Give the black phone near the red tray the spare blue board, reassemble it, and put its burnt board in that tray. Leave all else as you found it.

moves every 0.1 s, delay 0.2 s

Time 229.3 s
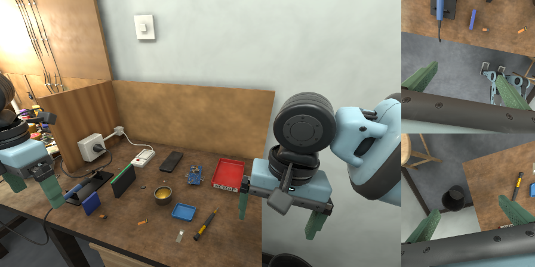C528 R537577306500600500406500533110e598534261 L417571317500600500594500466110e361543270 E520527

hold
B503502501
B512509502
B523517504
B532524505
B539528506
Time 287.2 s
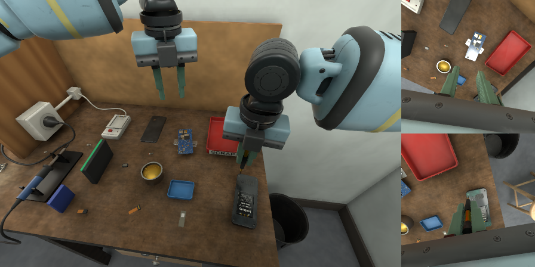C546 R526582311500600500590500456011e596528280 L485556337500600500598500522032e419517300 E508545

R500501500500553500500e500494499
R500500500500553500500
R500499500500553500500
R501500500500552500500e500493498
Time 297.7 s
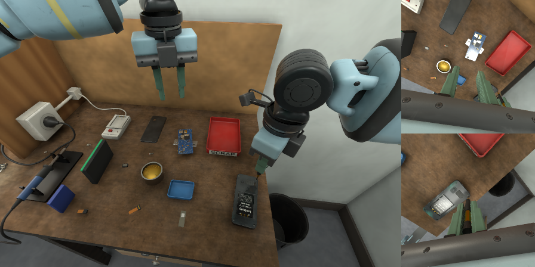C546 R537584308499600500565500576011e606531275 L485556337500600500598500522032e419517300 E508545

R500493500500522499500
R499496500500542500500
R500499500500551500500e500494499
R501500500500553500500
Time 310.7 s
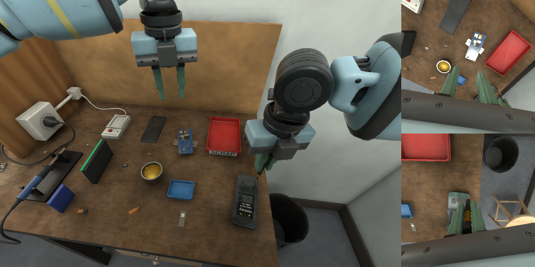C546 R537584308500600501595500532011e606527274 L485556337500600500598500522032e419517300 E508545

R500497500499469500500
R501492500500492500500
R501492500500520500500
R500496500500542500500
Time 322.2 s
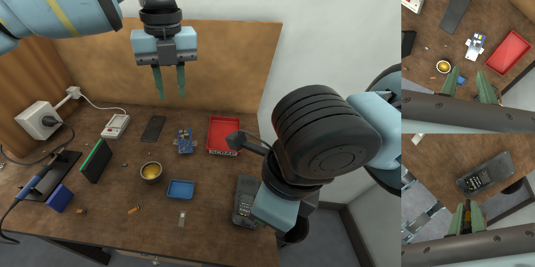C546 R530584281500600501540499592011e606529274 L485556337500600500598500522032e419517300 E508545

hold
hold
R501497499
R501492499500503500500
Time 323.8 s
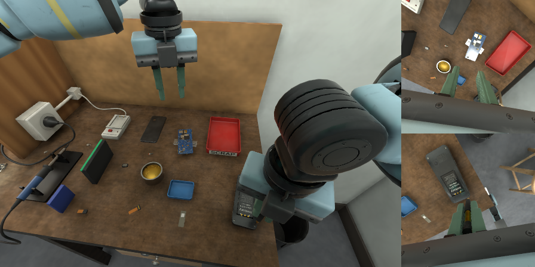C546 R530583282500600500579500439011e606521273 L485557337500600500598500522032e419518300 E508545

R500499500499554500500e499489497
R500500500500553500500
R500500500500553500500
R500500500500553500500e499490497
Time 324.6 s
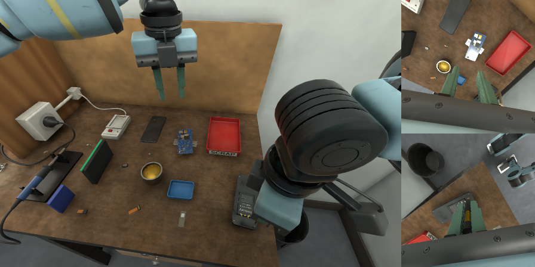C546 R530582281500600500434500424011e605513271 L485556337500600500598500522032e419517300 E508545

R500499500500553499500
R500500500499553499500e497488497
R500500501500553500500
R500500500500553500500
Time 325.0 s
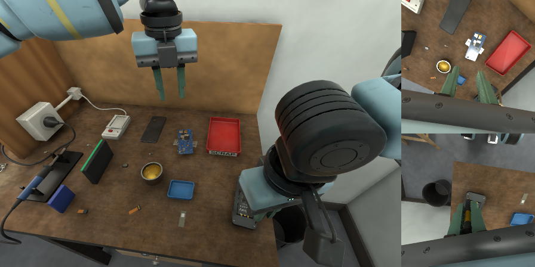C546 R530582281500600500400500496011e603508270 L485557337500600500598500522032e419518300 E508545

R500500499500553500500e495488496
R501500500500553500500
R500499500500553500500e495486495
R500500500500550500500
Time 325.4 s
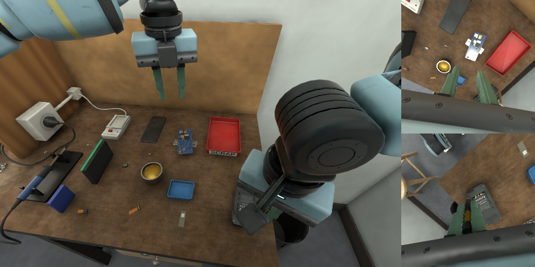C546 R530582281500600500429500570011e601503268 L485557337500600500598500522032e419517300 E508545

R500500500500531500500
R500500500
R500500501500502500500
hold
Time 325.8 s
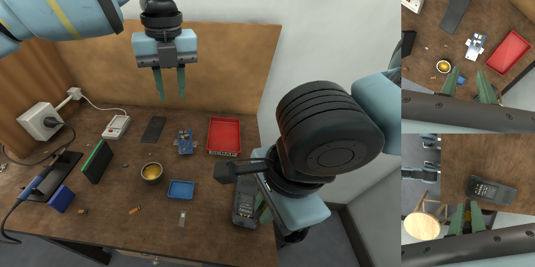C546 R530583281500600500479500598011e600500267 L485557337500600500598500522032e419518300 E508545

R500500500
R500501499
R500506499e501506503
R500511499500496500500e503515507
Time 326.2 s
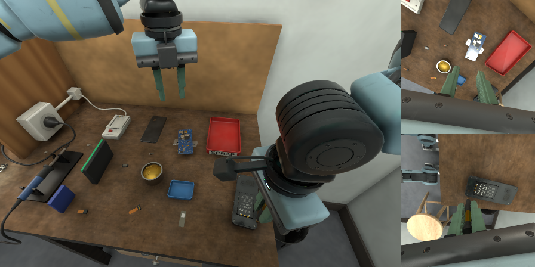C546 R530583281500600500480500598011e600500267 L485557337500600500598500522032e419518300 E508545

R500508499500477500500e505517507
R501504499500458500500e506515505
R501504499500449500500e505513504
R501504500500447500500e504513504
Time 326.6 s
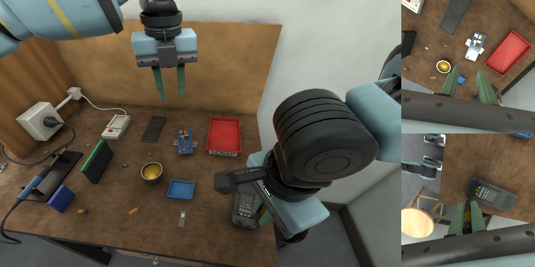C546 R530585281500600501449499586011e602506269 L485556337500600500598500522032e419517300 E508545

R501504500499447500500e503513504
R501504499499447500500e502512504
R500504499500447500500
R500504499500447500500
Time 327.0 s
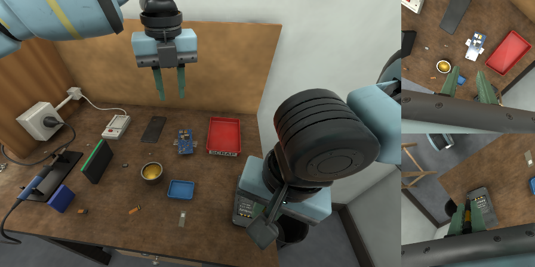C546 R530585281499600500403499523011e604510270 L485557337500600500598500522032e419518300 E508545

R501504499500447500500e502512503
R501504499500447500500e501508502
R501504499500447500500e501508502
R500504500500447500500
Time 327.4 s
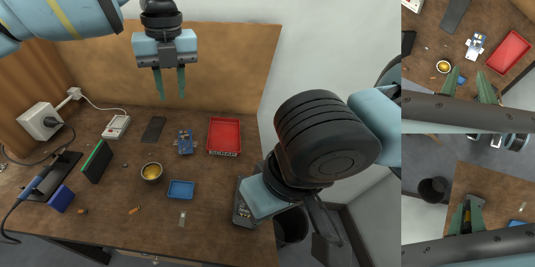C546 R530585281499600500416500446011e605514271 L485557337500600500598500522032e419518300 E508545

R500504500500446500500
R500504500500446500500e501510503
R501504499500447500500e501509502
R501504499500447500500e500509502
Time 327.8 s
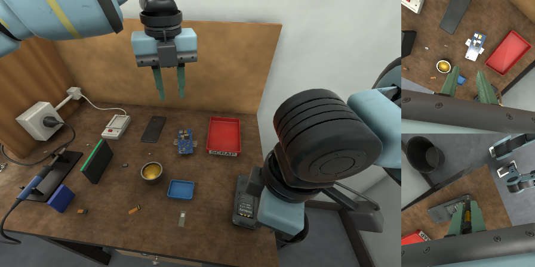C546 R530585281500600500481500402011e606518272 L485556337500600500598500522032e419517300 E508545

R501504499500447500500e500510502
R501504500499447500500e500509502
R500504500499447500500e502509502
R500504499500447500500e501509502
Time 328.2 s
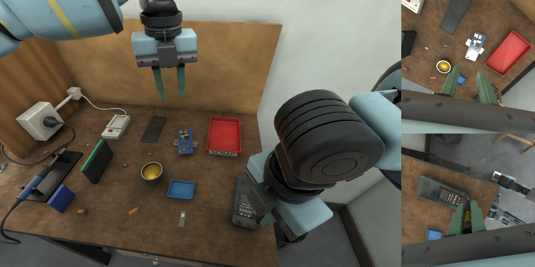C546 R530584281500600501557501418011e606521273 L485556337500600500598500522032e419517300 E508545

R500504499500447500500e501509502
R501504499499446500500e500510502
R501504500499446500500e500510503
R501504499500447500500e500507501
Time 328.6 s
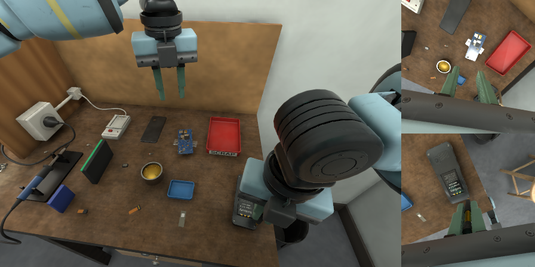C546 R530585281500600501599500484011e607525273 L485557337500600500598500522032e419517300 E508545

R500504499500447500500e499508502
R500504500500447500500e498508502
R500504500500447500500e500506501
R500503500500450500500
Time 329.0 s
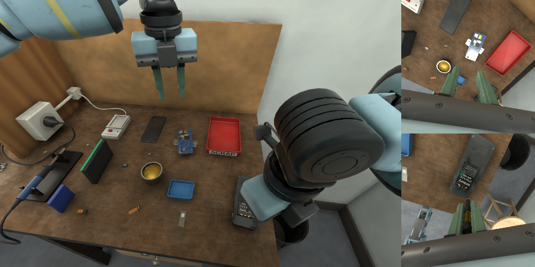C546 R530584281500600501580500560011e607527274 L485556337500600500598500522032e419517300 E508545

R500497500500469500500
R500492500499493500500
R500493500499520500500
R500497500500541499500e499492499 Le500501500
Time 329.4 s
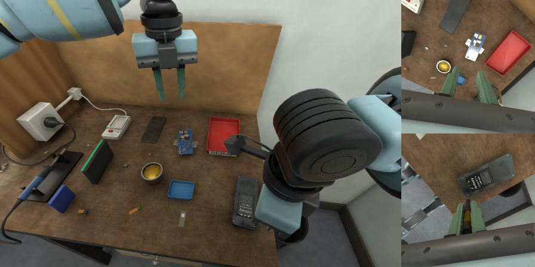C546 R530583281500600500546500589011e607528274 L485557337500600500598500522032e419518300 E508545

R500499500500550499500
R500499500500552500500e500491498
R500500500500552500500
R500500500500552500500e500491498
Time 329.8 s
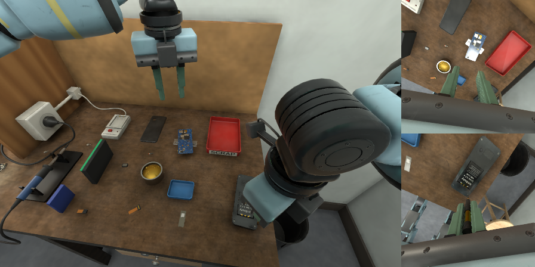C546 R530582281500600500593500538011e607525273 L485556337500600500598500522032e419517300 E508545

R500500500499552500500
R500500500499553500500
R500500500500553499500e497491499
R500500500500552499500
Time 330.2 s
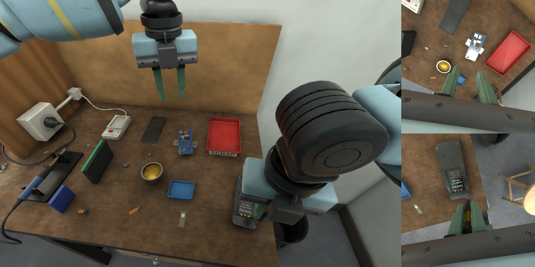C546 R530583281499600500591500460011e607522273 L485557337500600500598500522032e419518300 E508545

R500500500500552500500e499489497
R500500500500552500500
R500500500499552500500
R500500500499552500500e498492498
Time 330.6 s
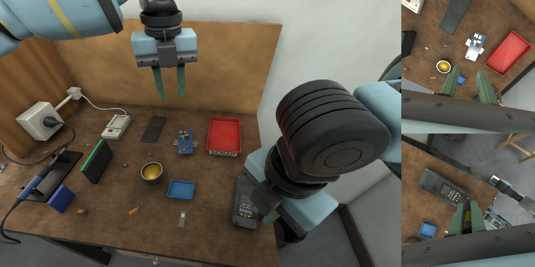C546 R530582281500600500535500406011e606517272 L485556337500600500598500522032e419517300 E508545

R501500500500553500500
R500500500500553500500e498489497
R500500500499552500500
R500499500499552500500
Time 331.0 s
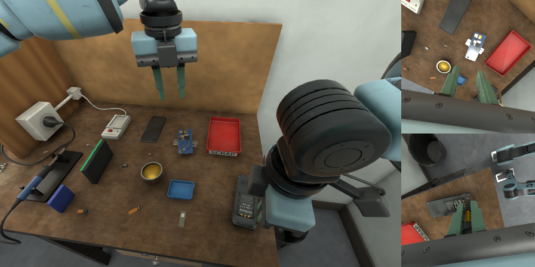C546 R530582281500600500457500410011e605513271 L485556337500600500598500522032e419517300 E508545

R500500500500552499500e497488497
R500500500500552499500
R500500500500552500500e496488496
R500500500500552500500
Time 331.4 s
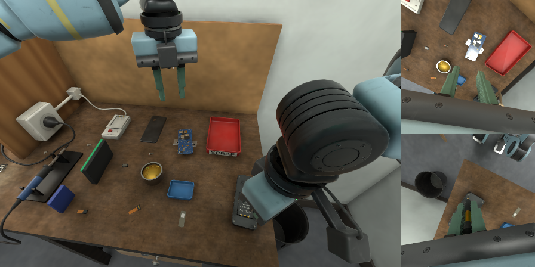C546 R530582281500600500405500468011e604509270 L485557337500600500598500522032e419517300 E508545

R500500500500553500500e500499500
R500500500500553500500
R500500500500552500500
R500500500500552500500
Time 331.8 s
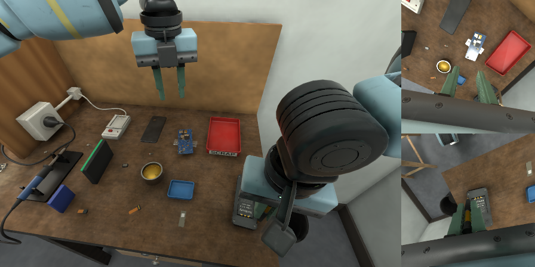C546 R530583281500600500411500546011e603507269 L485557337500600500598500522032e419517300 E508545

R500500500500552500500e496489496
R500499500500549500500
R500499500500530500500
R500500500500510500500
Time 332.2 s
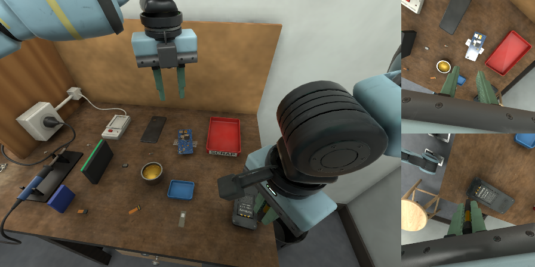C546 R530582281500600500469500595011e601502267 L485557337500600500598500522032e419517300 E508545

hold
hold
R499501499500500500500
R498502499
R499506500
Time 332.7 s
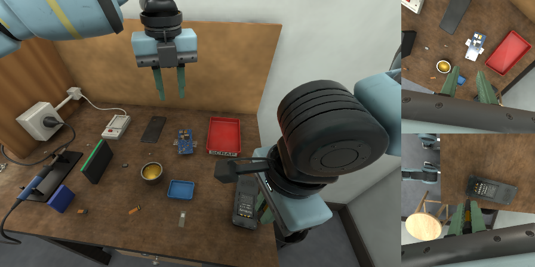C546 R530582281500600500478500598011e601502267 L485557337500600500598500522032e419517300 E508545

R500510500500497500500
R500508500500478500500
R501503500500458500500e508520506
R501504500500449501500
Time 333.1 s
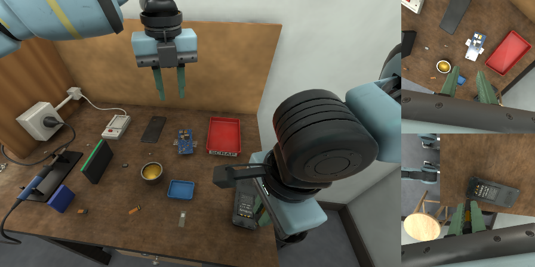C546 R530585281500600500464500593011e601504269 L485557337500600500598500522032e419517300 E508545

R501504500499447501500
R501504500500447500500
R501504500500447500500e502511503
R500504499500447500500e501509503
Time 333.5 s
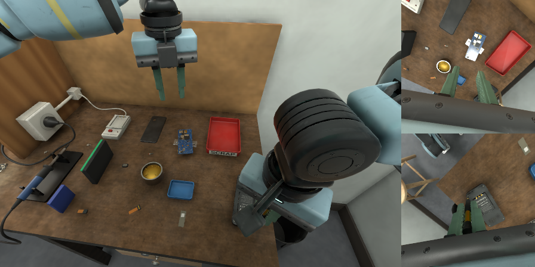C546 R530585281499600500409499541011e604512271 L485557337500600500598500522032e419517300 E508545

R500504499500447500500e501509503
R501504499500447500500
R501504500500447500500
R501503500500446500500e500512503
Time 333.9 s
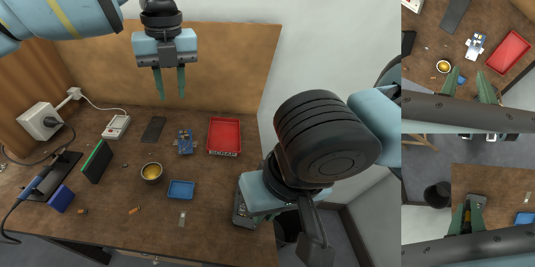C546 R530585281500600501407500463011e605515272 L485557337500600500598500522032e419517300 E508545

R500503500500446500500
R501503499500447500500e500509502
R501503499500447500500
R501503500500447500500e501507501
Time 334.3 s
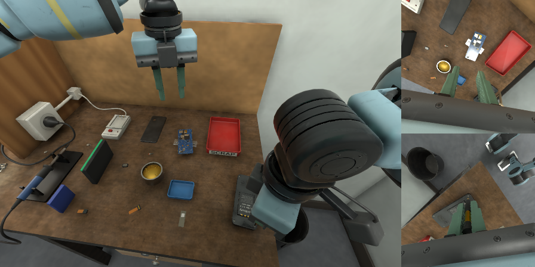C546 R530585281500600501462501407011e606519272 L485557337500600500598500522032e419517300 E508545

R501503500499447500500
R501503500499447500500
R501503499500447500500e500509502
R500504499500447500500
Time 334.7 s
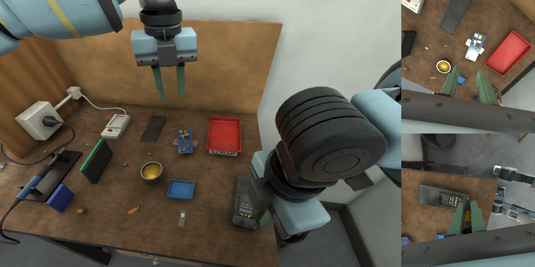C546 R530584281499600500541500409011e607522273 L485556337500600500598500522032e419517300 E508545

R500504499500447500500e498506502
R500503499500447500500e499507502
R501503500500447500500
R501504500500447500500e501508501
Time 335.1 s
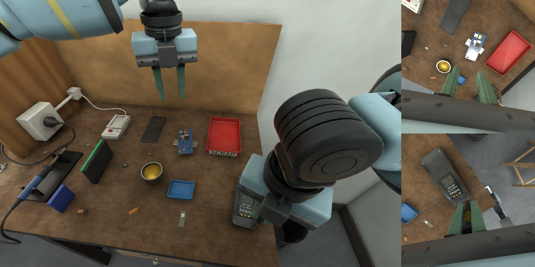C546 R530585281500600501594501465011e607525273 L485557337500600500598500522032e419517300 E508545

R501504500500447500500e500507501
R501503500500447500500e500507501
R501503500500447500500
R500504500500447499500
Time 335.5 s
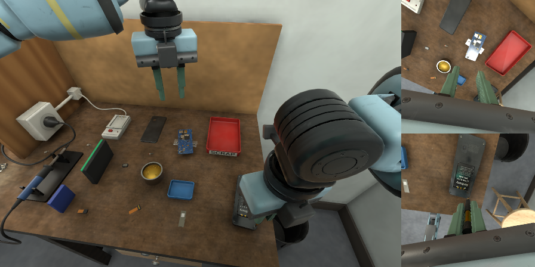C546 R530585281499600500590500543011e607528274 L485557337500600500598500522032e419517300 E508545

R500503500500450499500e500506502
R501497500500469500500
R501492500500493500500
R500492500500520500500
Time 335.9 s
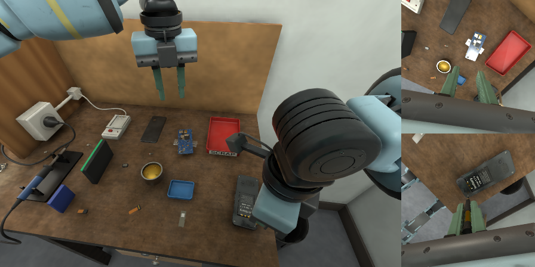C546 R530584281500600500545500589011e607530274 L485556337500600500598500522032e419517300 E508545

R500496500499541500500e498492499
R500500500499550500500e500490498
R500500500500552500500
R500500500500552499500
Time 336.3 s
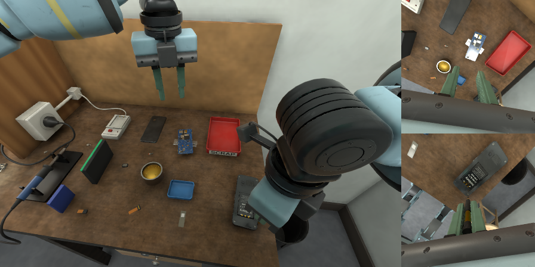C546 R530582281500600500583500556011e607527274 L485556337500600500598500522032e419517300 E508545

R500500500500552499500e499491499
R500500500500553500500
R500500500500553500500
R500500500499552500500e499491498
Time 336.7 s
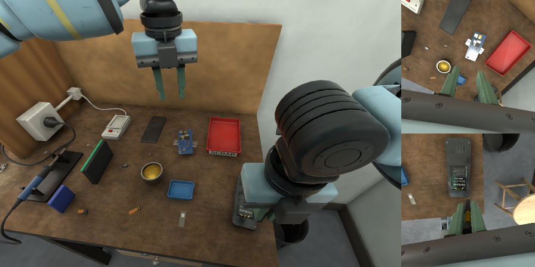C546 R530582281500600500598500480011e607524273 L485557337500600500598500522032e419518300 E508545

R500500500499552500500
R500499500500552499500
R500499500500553499500e497491499
R500500500500553500500
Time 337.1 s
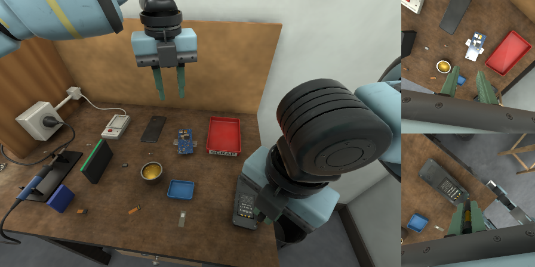C546 R530582281500600500554500416011e606520272 L485556337500600500598500522032e419517300 E508545

R500500500500552500500e499489497
R500500500500552500500
R500500500500552500500
R500500500499552500500e500490497
